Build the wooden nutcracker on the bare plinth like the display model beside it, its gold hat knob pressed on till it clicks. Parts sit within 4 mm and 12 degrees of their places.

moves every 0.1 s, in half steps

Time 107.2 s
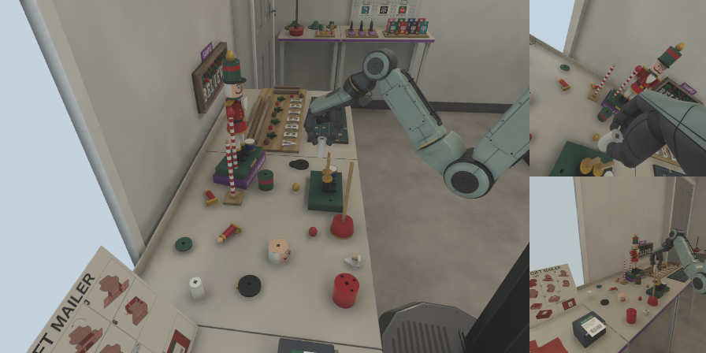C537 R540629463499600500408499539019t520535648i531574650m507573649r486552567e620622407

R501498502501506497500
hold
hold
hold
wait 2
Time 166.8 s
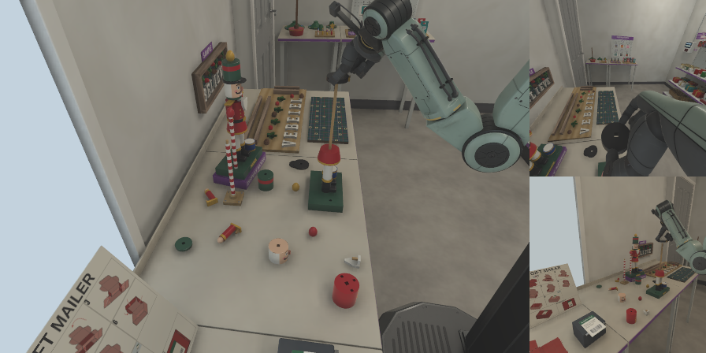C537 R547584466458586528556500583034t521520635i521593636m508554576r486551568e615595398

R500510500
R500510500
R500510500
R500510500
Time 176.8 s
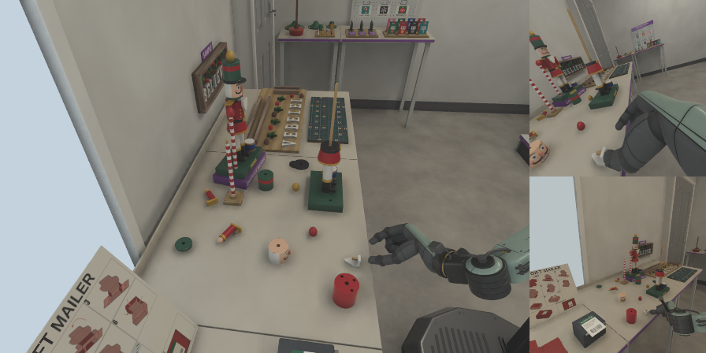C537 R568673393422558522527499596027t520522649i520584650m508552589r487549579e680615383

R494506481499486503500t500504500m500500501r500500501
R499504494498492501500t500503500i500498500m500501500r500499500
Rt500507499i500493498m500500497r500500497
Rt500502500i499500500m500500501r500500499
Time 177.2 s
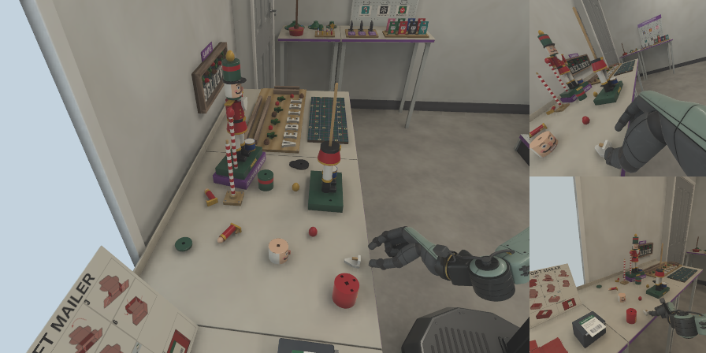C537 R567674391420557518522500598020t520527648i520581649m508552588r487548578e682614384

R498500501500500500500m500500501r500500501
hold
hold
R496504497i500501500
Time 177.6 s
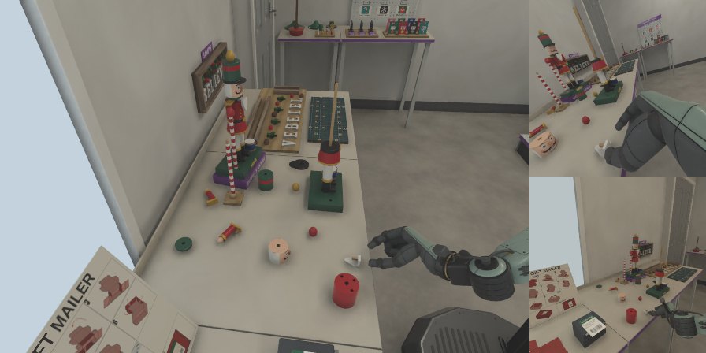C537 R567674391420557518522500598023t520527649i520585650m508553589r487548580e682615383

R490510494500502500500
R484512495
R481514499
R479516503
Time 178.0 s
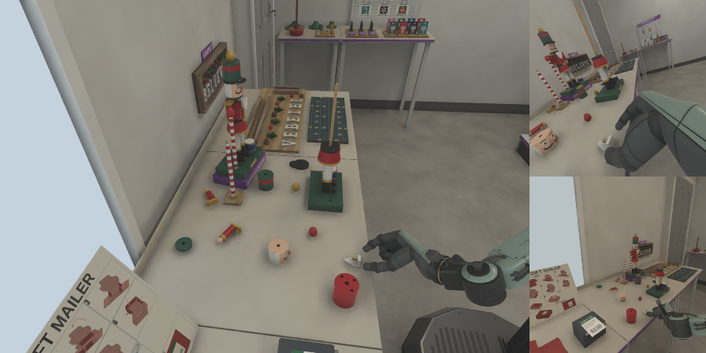C537 R563677391420557518523500597023t520527649i520586650m508553589r487548580e678615382

R478516505
R482514505
R486510503
R492506502
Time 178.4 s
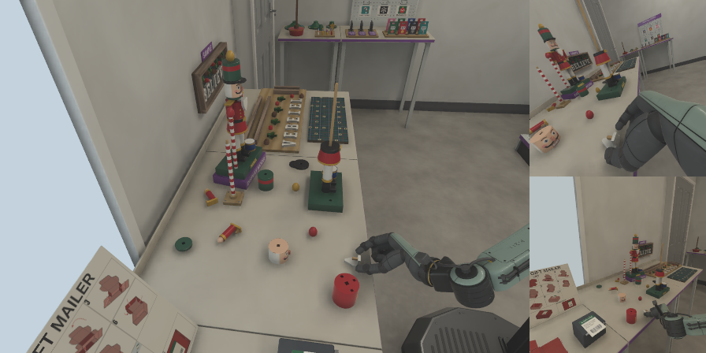C537 R559680392420557518523500597023t520527649i520586650m508553589r487548580e673615380

hold
hold
Rt500502500i500497500
Rt500505500i501494500
Rt500508500i501491500
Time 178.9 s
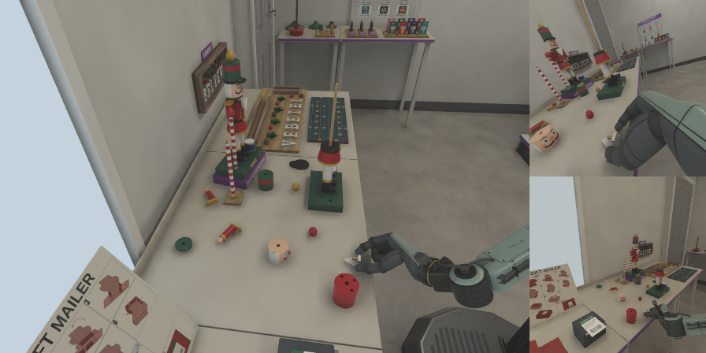C537 R559680392420557518523500597018t520530649i520582650m508553589r487548580e673615380

Rt500510500
Rt499504500i500494500
Rt499503500i500495500
Rt500500499i500498500
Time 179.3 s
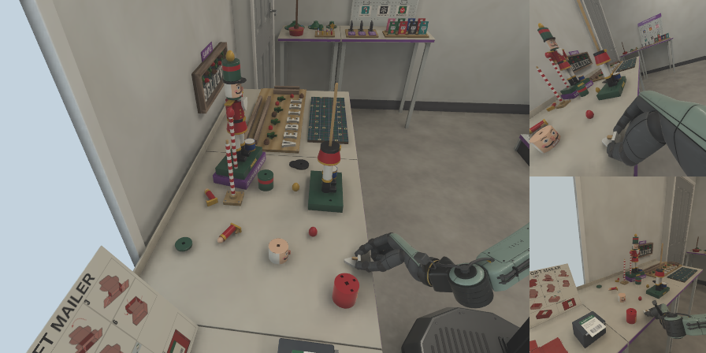C537 R559680392420557518523500597008t519536649i521574651m508553589r487548580e673615380

Rt501505498i501494498m500500499r500500499
R500498500t501506499i501494498m500500496r500500496
R500490500
R500480500m500500496r500500496
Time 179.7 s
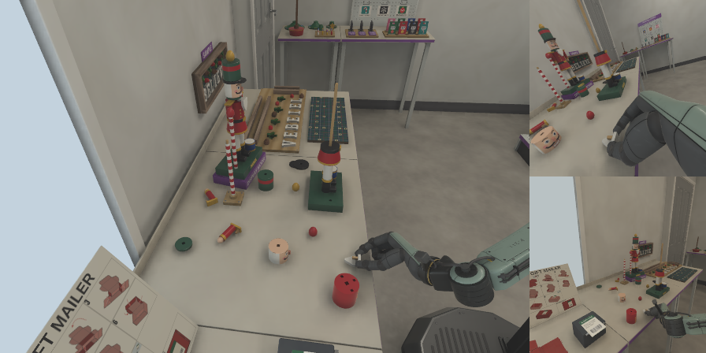C537 R559678392420557518523500597006t520537649i521573650m508553586r487548576e673615380

R500476500t501506499i501495499m500500496r500500497
R500476500m500500496r500500497
R500484500500498496500t500506498m500500496r500501497
R500492500498498492500
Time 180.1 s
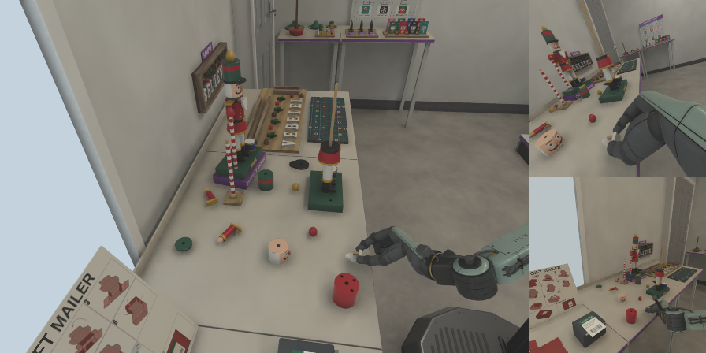C537 R560674392422560517522500598006t520538648i521573650m508553581r487549572e675615380

R497494499499496489500i500494498m500500497r500501498
R496494497498496488500
R496492497496496484500t501506499r500501498
R495490498497496481500
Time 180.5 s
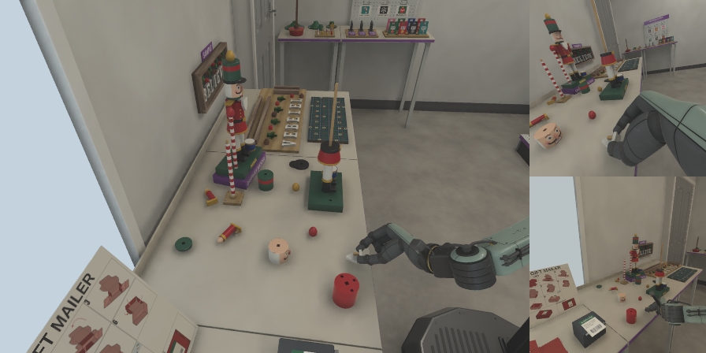C537 R559673391428568514519500598006t519538648i521573650m508553578r486550570e675615381

R493488495497494479500
R493484492497492474500
R491482491495492471500
R490480490496490468500
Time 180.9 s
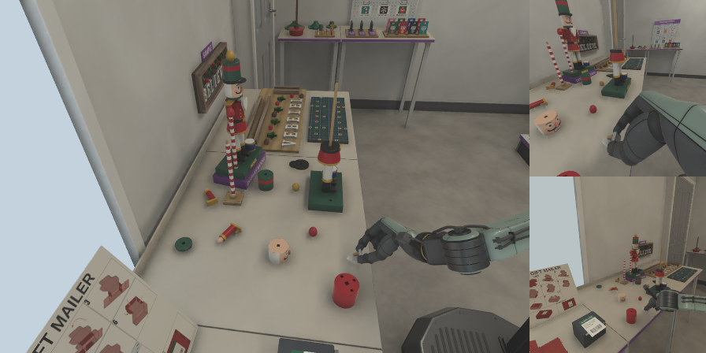C537 R558670389443582507513500599006t519538648i521573650m508553578r486550569e672615379

R490478490497488465500
R490480490497488465500
R487482489497488465500
R488484491499488464500
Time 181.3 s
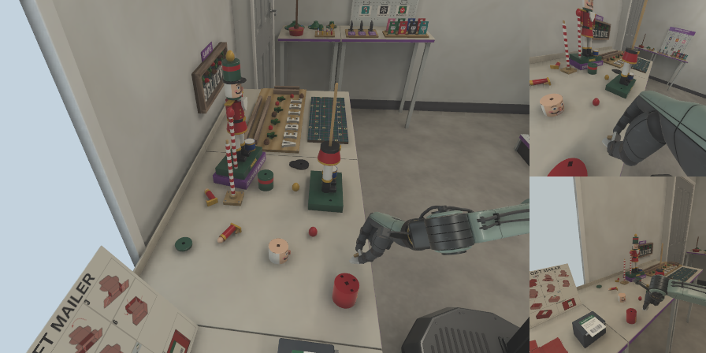C537 R557667387466594501504500600006t519538648i521573650m508553578r486550569e664614377

R488486491500488466500
R490488490500486466500t501507498r500501500
R491488491501486465500
R489490492502486467500t501506499
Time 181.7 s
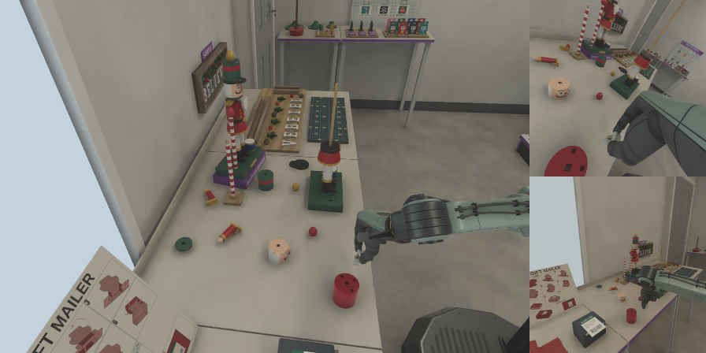C537 R555664384492600499493500600005t520538648i521573650m508553578r486551569e652612375

R490492490502486467500
R489494488505486468500
R489494488505484468500t501507498
R490496485507484467500t501506498
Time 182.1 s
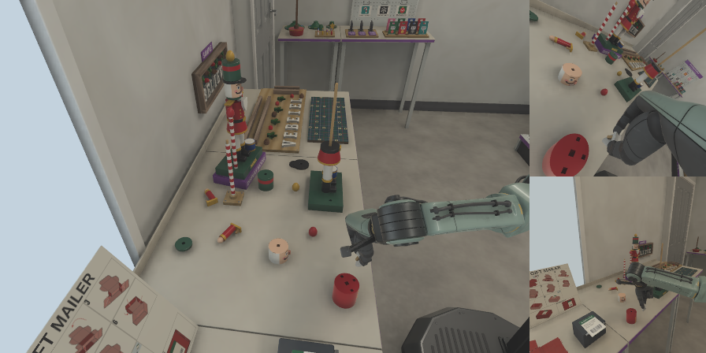C537 R554663382517599503482501598005t520538649i521573650m508553578r486551569e639608372

R489498483507484467500
R488500482508484468500
R487500480508484468500
R486500474509484470500
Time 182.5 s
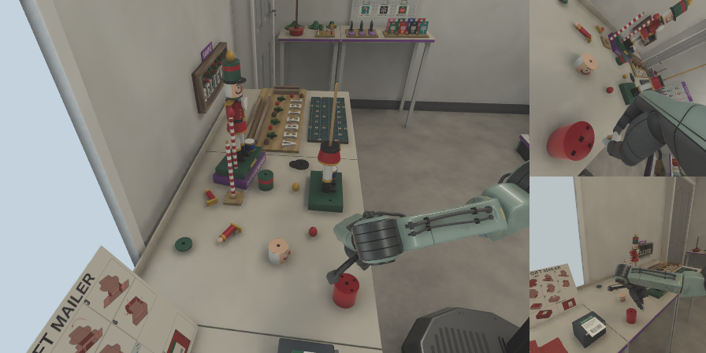C537 R552663378540591512470501595006t520538648i521573650m508553578r486551569e627602367

R485500469508486473500
R484500467508488477500
R488498474505490484500t500508498i501493498m500501499
R491498484504494491500t500509498i501491498m500501498r500500499
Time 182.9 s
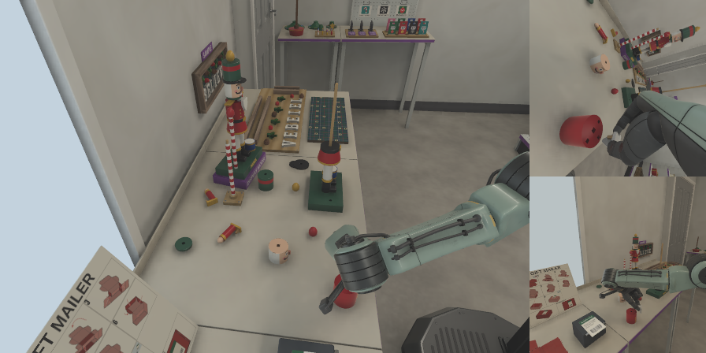C537 R550662372553583520462501593006t519538648i521573650m508554578r486551569e615594361

R496500493t501507498i501493498
R499500498499498498500t501506499i501494499
hold
Rm500500501
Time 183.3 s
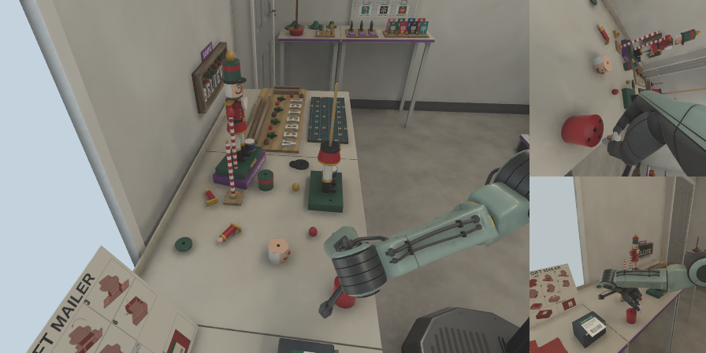C537 R550662372554582521461501592006t520539649i521573651m508554576r486551568e613592360

Rr500500501
Rt501505499i501495499m500499502
Rt501504499i501496499m500499502r500499502
Rt500503499i500496499m500499503r500499502
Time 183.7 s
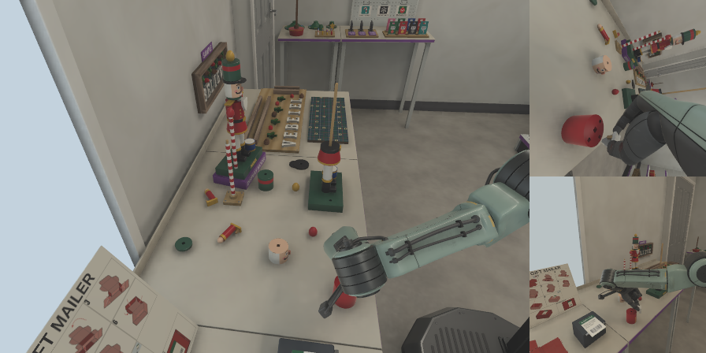C537 R550662372553582521461501592006t520538649i522574651m508553579r487550570e614593360

Rr500499502
Rm500500502r500500502
Rt501504499r500500502
hold
R499500498501500502500
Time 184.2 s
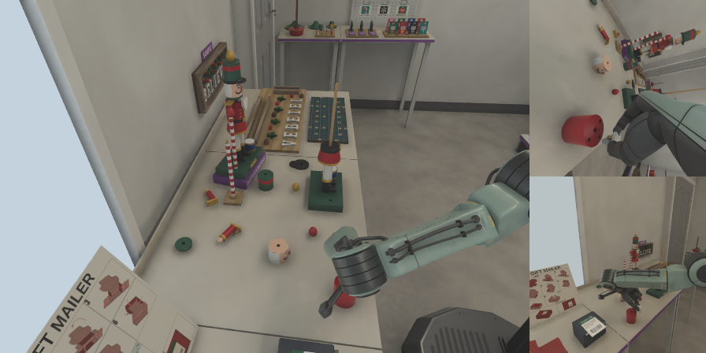C537 R550662372553582521461501592006t520538648i521574651m508553581r486550573e614593360

R498500492504502503500
R494500485508502502500
R491500484509500504500
R492502486507500505500
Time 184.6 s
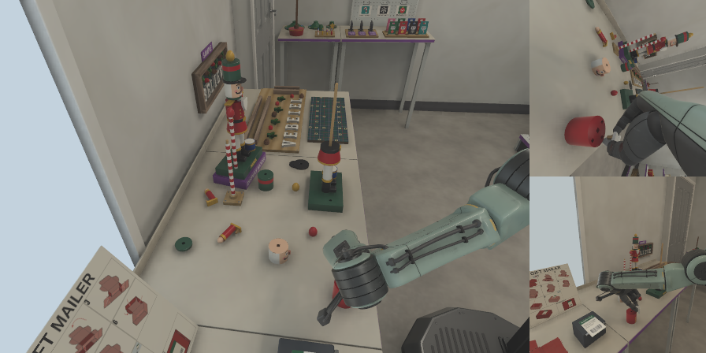C537 R548662370552582525462496592006t520538648i521574651m508553581r486550573e611590357

R495506491504500503500
R498510496
R500510500
R500508500
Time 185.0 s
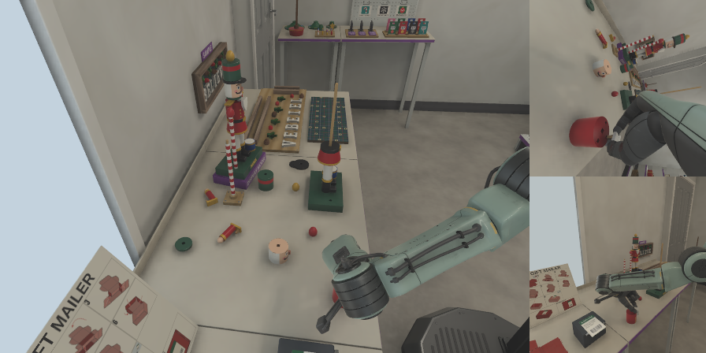C537 R548664368551582526462494592006t520538648i521574651m508553581r486550573e609588355

R500510500
R500508500
R500504500
hold
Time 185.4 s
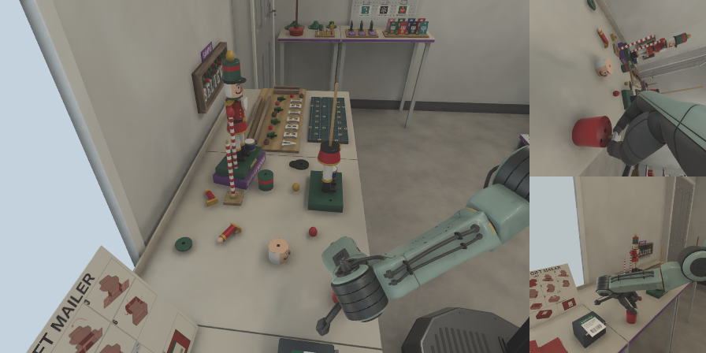C537 R548666368551582526462494592006t520538648i521574651m508553581r486550573e609587355

hold
R500504500
R500506500
R500504500
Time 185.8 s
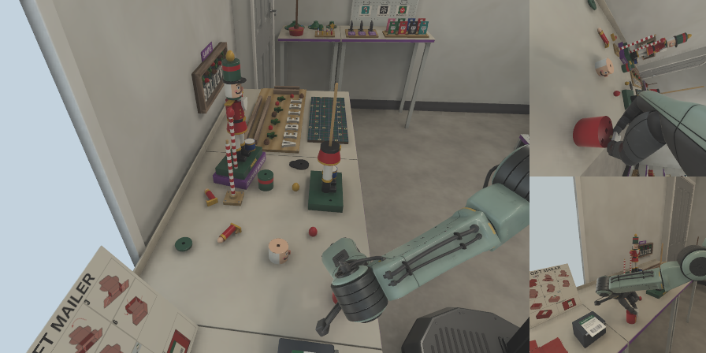C537 R548666368551582526462494592006t520538648i521574651m508553581r486550573e608587355

hold
hold
Rt500503499i501497499
Rt500501500i500499500
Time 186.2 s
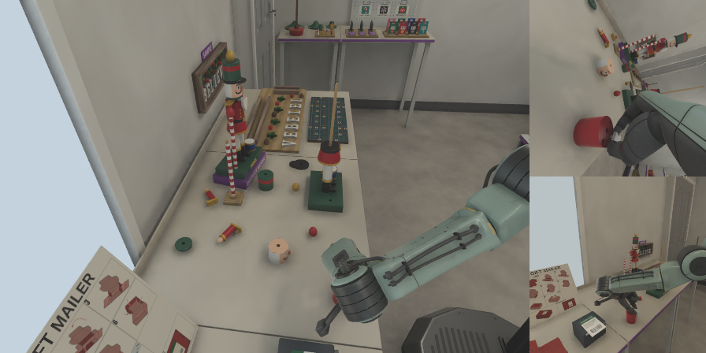C537 R548666368551582526462494592006t520538648i521574651m508553581r486550573e608587355

Rt500499500i500501500
hold
Rt500499500i500501500
Rt500499500
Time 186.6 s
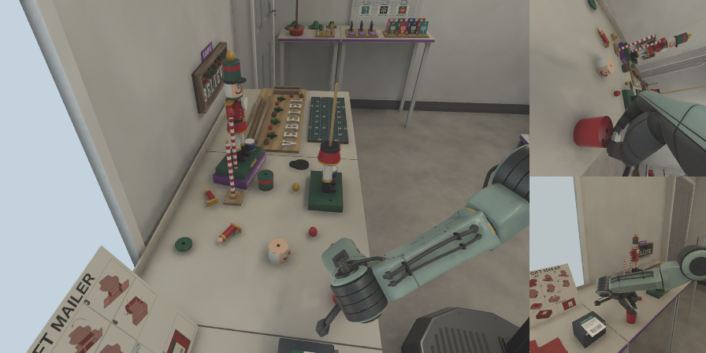C537 R548666368551582526462494592008t520537649i521575651m508553581r486550573e608587355

Rt500496500i499503500
Rt500493500i499506499m500500502r500499502
Rt500495500m500499504r500499504
Rt500498500m500498505r500499505
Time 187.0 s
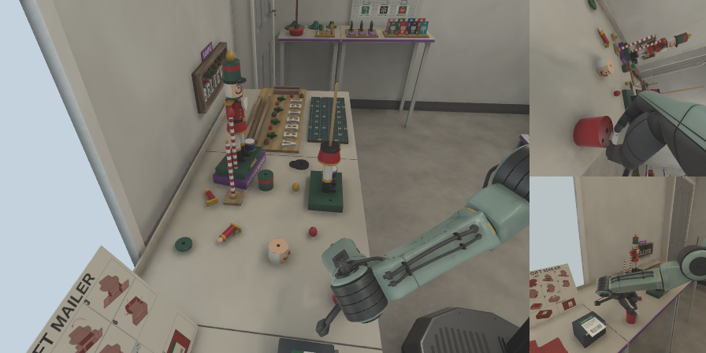C537 R548667368551582526462494592016t519531649i520580650m508552583r487549575e608587355

Rt500501500i500501500m500499504r500499504
Rm500500503
R501498502
R504490503i500499500m500501502r500500501
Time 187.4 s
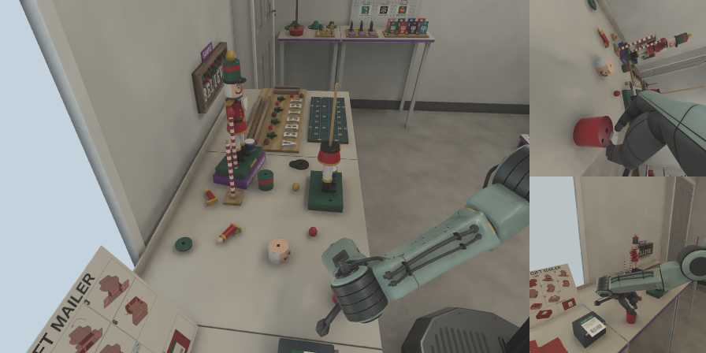C537 R548666368551582526462494592015t519532649i520581650m508551588r487548579e608587355

R509482504
R512478505
R511480503
R505488502502500499500
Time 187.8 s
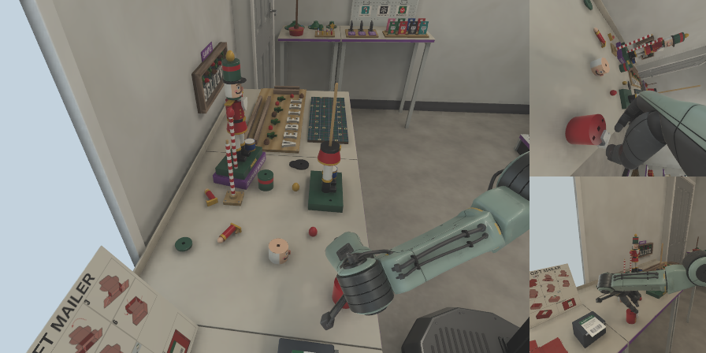C537 R550662369551582526462494592015t519532649i520580650m508552589r487548580e613591357

R503496501
hold
hold
Rt500499501i500502501m499500502
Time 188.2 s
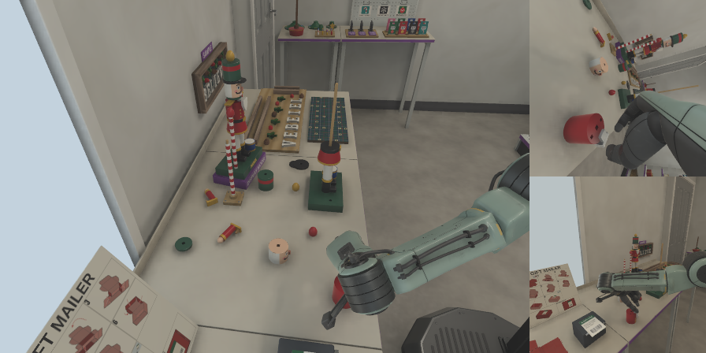C537 R550662369551582527462494592015t519532649i520580650m508552589r487548580e613592357

Rt500490502i500513502m499501511
Rt500474502i503526502m498517540
Rt500466500i507536499m499551555
Rt500467497m499566543
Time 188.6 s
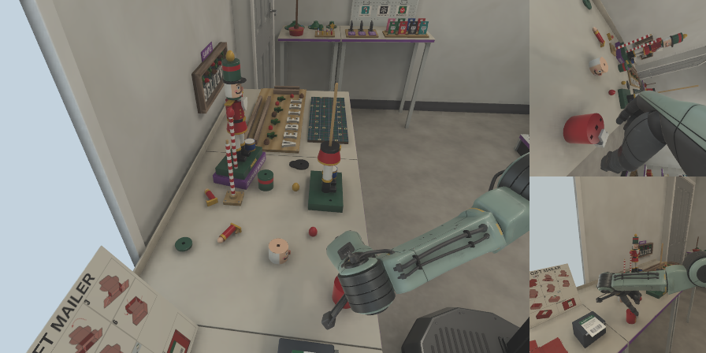C537 R550662369551582527462494592064t519507651i524609652m506571633r487548580e613592357

Ri507517497m502553517
Rm502527501
Rm502509499
hold
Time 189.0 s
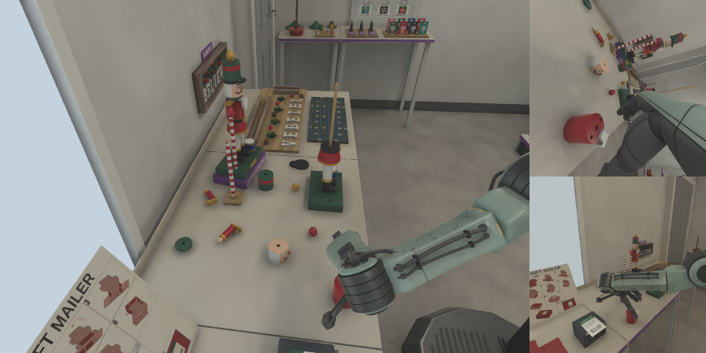C537 R550662369551582527462494592115t519488648i530624650m508625650r487548580e613592357

R500498500499500503500t500507501i500497500m500495500
R500494500497500506500t500511501i500494500m500492500
R503490501492498514500t500512501i500492500m500490500
R504486503489498522500t500511500i501492499m500490500
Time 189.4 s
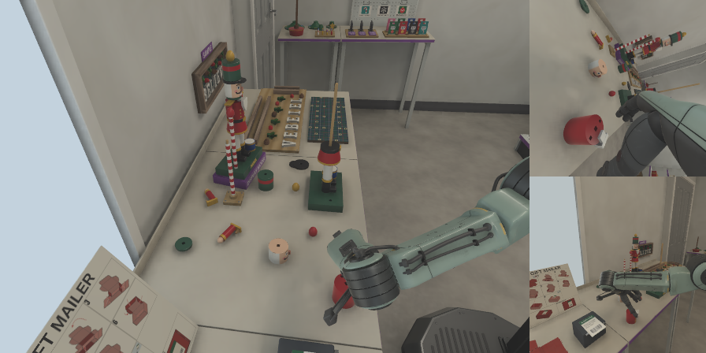C537 R550660369546585524462494592099t520498649i530616651m508617650r487548580e618595358

R505484504488498527500t500510500i501492499m500489500
R503482505485498531500t500504500i500491500m500489500
R499486507483498532500t500504500i500496500m500495500
R497492506483500532500t500503500i500495500m500496500
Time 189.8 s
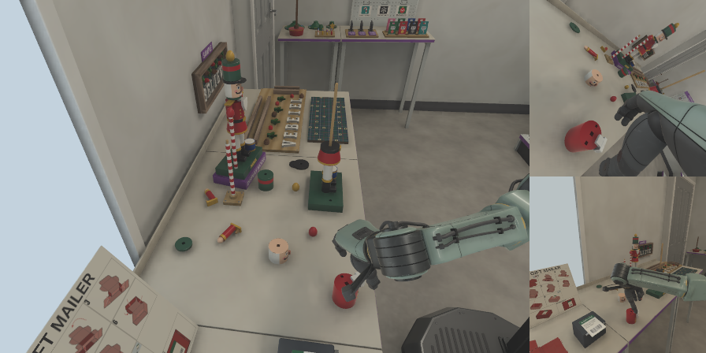C537 R549657370525596515461496592079t520507649i531606650m508604650r487548580e631604364

R497498506484504534500i500499500m500499500
R498508505484506534500t500499500
R504516503484506534500t500499500i500499500
R507518501484506534500t500505500i500496500m500497500r500500499
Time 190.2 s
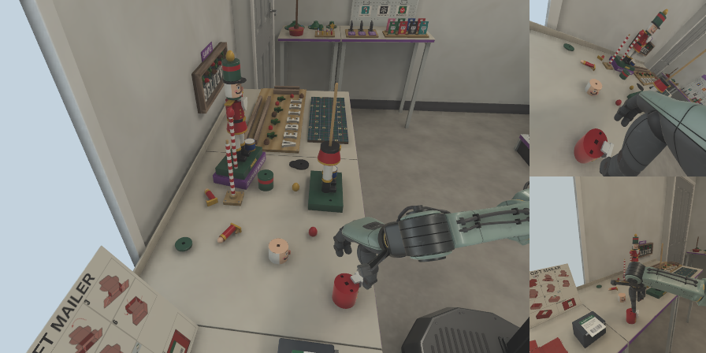C537 R548659370499600502466498594077t520508649i531604650m508603650r487548580e644610370

R512516500484504534500t500501500i500499500m500499500r500501500
R513516499485504535500t500502500i500499500m500499500r500501500
R513516499486502537500t500499500i500501500m500501500r500500501
R511514499488502536500
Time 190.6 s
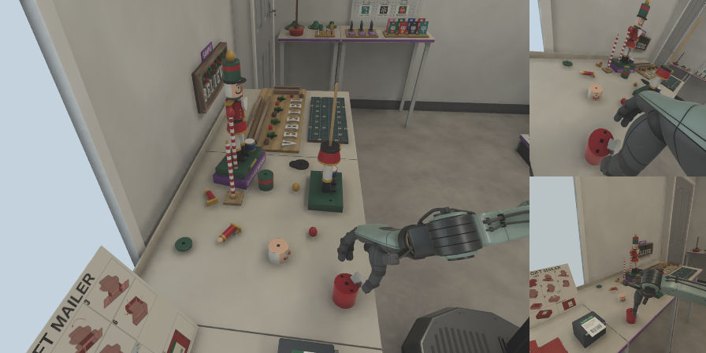C537 R549662370473596492468499595072t520511649i531602650m508602650r487549580e659614375

R509512500487502535500
R507510501488502532500
R507508501491502525500
R504504500493500517500
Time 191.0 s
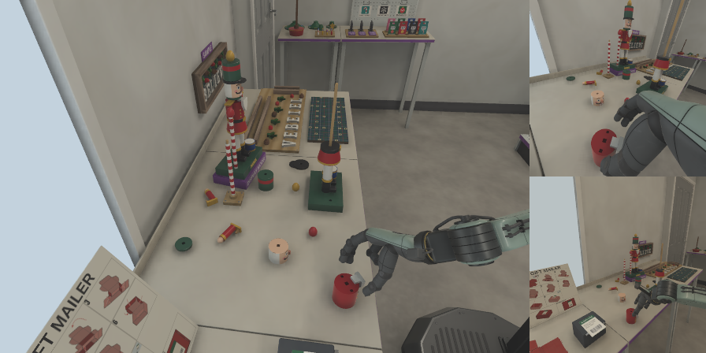C537 R550664369451586485470500595073t520510649i531603650m508603650r487548580e671615379

R503502501497500511500
R500500500
hold
hold
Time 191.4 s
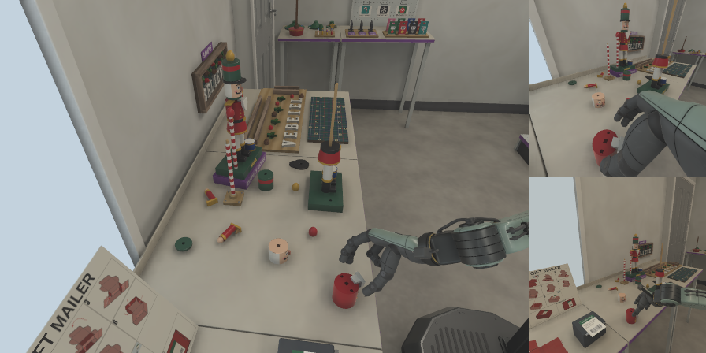C537 R550664369447583484470500595073t520510649i531603650m508603650r487548580e673615380

hold
hold
R497504499498502501500
R496508497498504501500
R495508496500504500500
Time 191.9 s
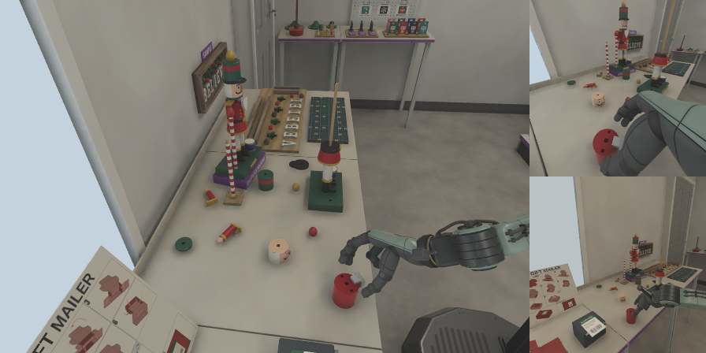C537 R549665369446583484472500596073t520510649i531603650m508603650r487548580e673615380

R494508497
R494510497
R495510498
R495508498
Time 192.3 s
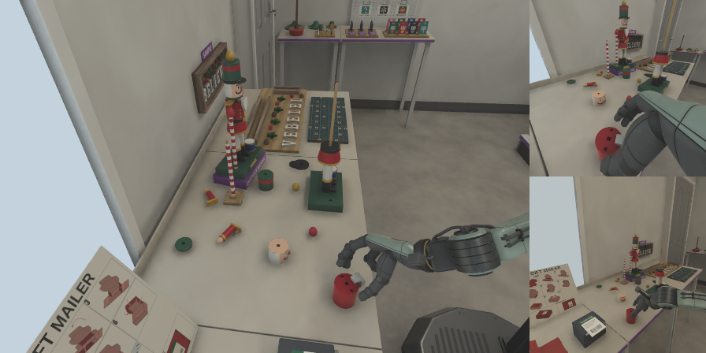C537 R548667368446583485472500596073t520510649i531603650m508603650r487548580e671615379

R495508498
R495510498500502500500
R495510498
R495508498
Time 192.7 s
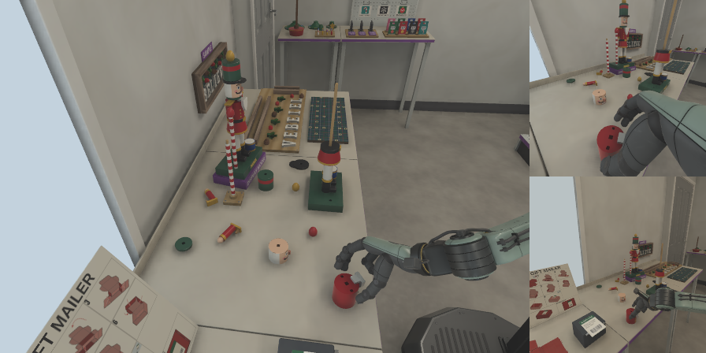C537 R547669368446583485473500596073t520510649i531603650m508603650r487548580e669615378

R493508499
R493508499
R495510498
R495510498
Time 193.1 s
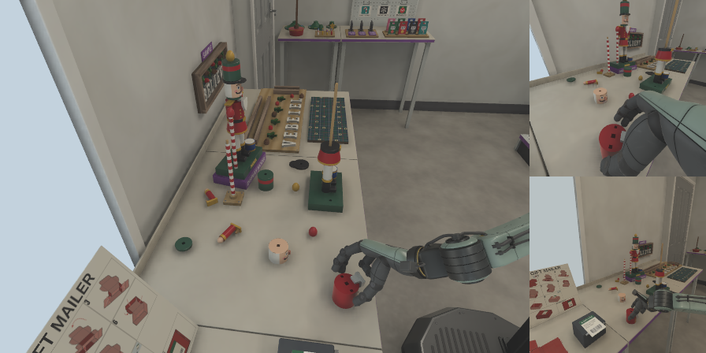C537 R545671368446583485473500596073t520510649i531603650m508603650r487548580e668615378

R495508498
R495508498
R496506497
hold
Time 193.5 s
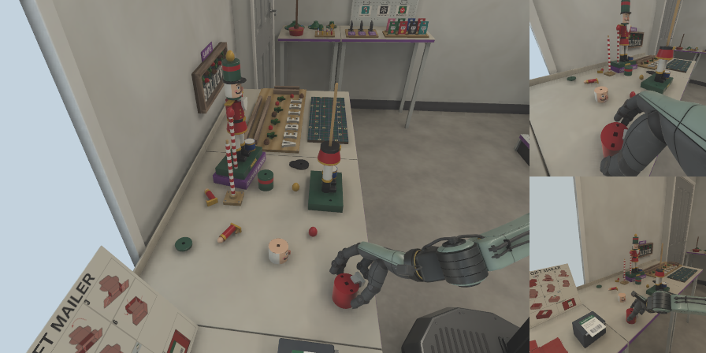C537 R544673367446583485473500596073t520510649i531603650m508603650r487548580e666615377

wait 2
Rt500502500i500498500m500497500
Rt500504500i500495500m500495500
Rt500504500m500495500
Rt500504500i500495500m500495500
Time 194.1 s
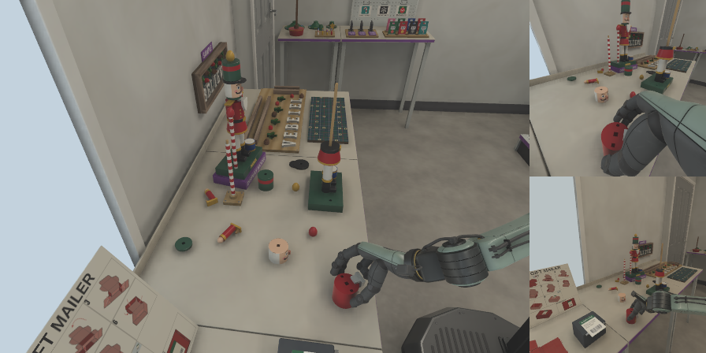C537 R544673367446583485473500596065t520514649i531598650m508598650r487548580e666615377

Rt500504500i500495500m500495500
Rt500504500i500495500m500495500
Rt500504500i500495500m500495500
Rt500504500i500495500m500495500
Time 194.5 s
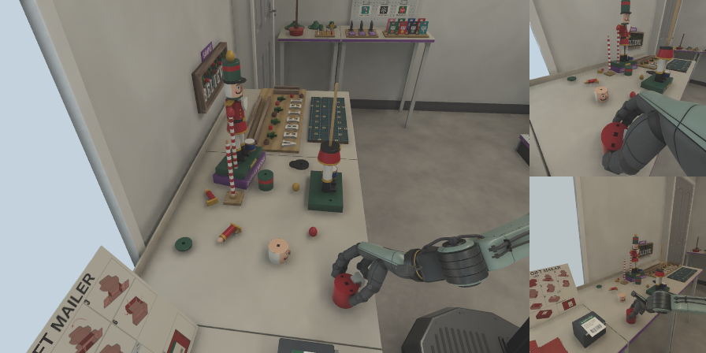C537 R544673367446583485473500596054t520518649i531592650m508591650r487548580e666615377

Rt500504500i500495500m500495500
Rt500499500i500494500m500501500
Rt500503500i500498500m500499500
Rt500512498i499496499m500495498r500500497
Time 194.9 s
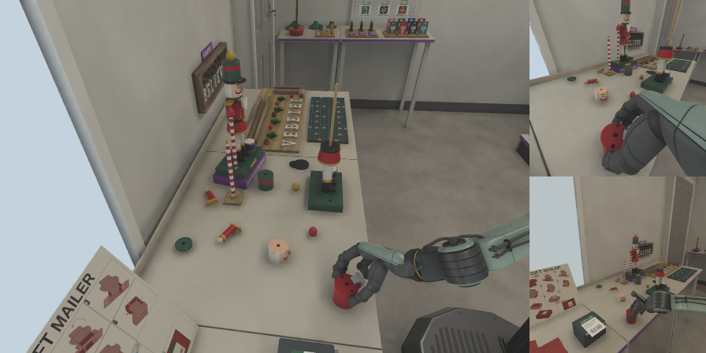C537 R544673367446583485473500596052t520518649i531589650m508590650r487548580e666615377

Rt501520497i499493499m500491498r500500496
Rt501522496i499491498m500490497
Rt501522496i499489498m500488497r500500496
Ri499488498
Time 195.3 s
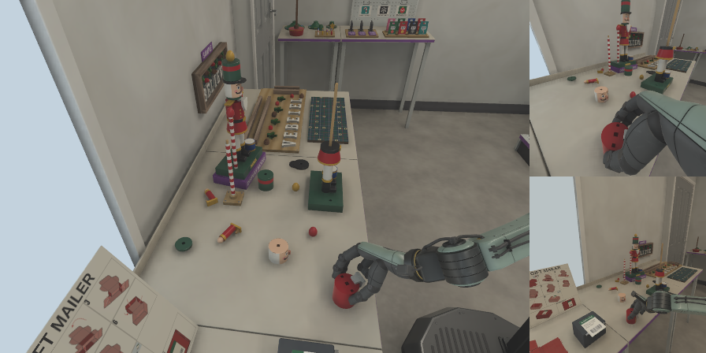C537 R544673367446583485473500596049t519520649i531588650m509590650r487549575e666615377

R500496500t502521496i499489498r500500497
R500486500r500501497
R500478500
R501474502t502522496r500501497
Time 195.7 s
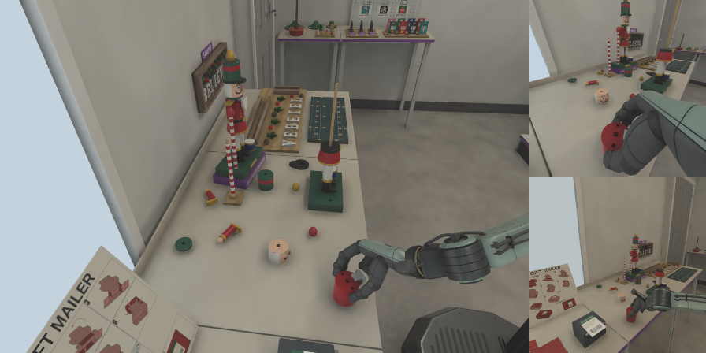C537 R544669367446583485473500596049t520520649i531588650m509589650r487550571e667615377

R499472507
R498472522500504500500r500501497
R499468539499506498500
R500458555499506498500
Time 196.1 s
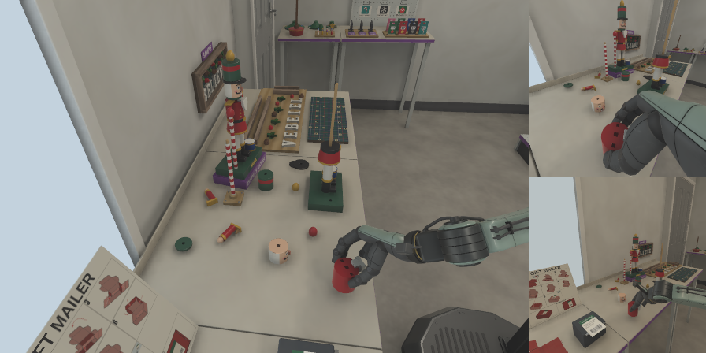C537 R544662373446583486476501597049t520520649i531588650m509589650r487551568e667615378

R503448567502508499500
R507438576502508499500
R511432578500508500500
R515428574500510500500
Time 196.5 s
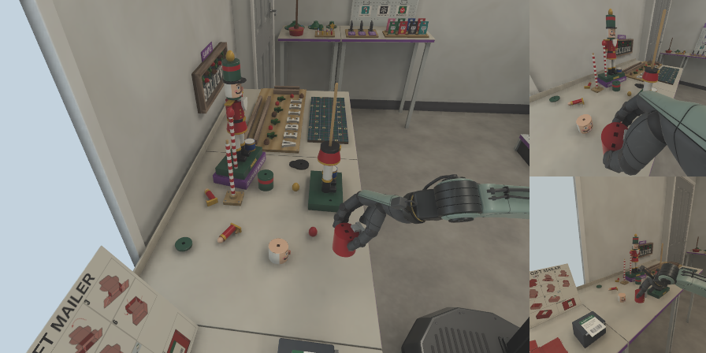C537 R546649390446583489482501598049t520520649i531588650m509589650r487551568e670615379

R517426573503510501500
R519426572503510501500
R522426570500510500500
R524426569500510500500
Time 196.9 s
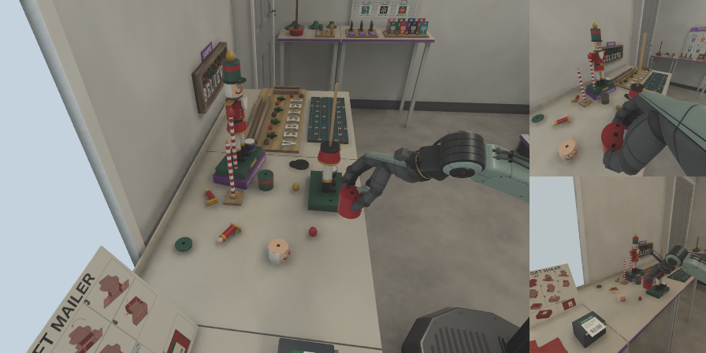C537 R551632406445583493489501599049t520520649i531588650m509589650r487551568e671615380

R525424566502510499500
R525422566503510501500
R525422566501510502500
R525422566500512500500
